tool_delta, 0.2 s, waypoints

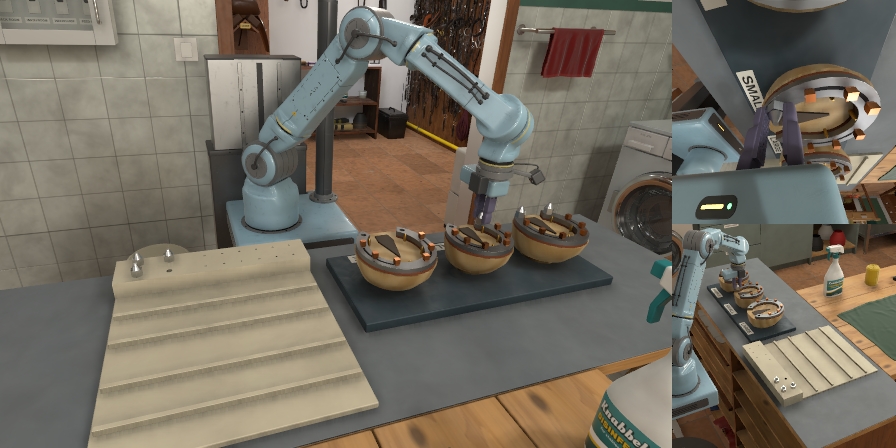R 316 369 816, -1 100 1, 36 1 -93, 17. Base. Camera 486, 1 44 90, 100 -3 0

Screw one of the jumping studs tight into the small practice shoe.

R500500500500500501483 B500500500
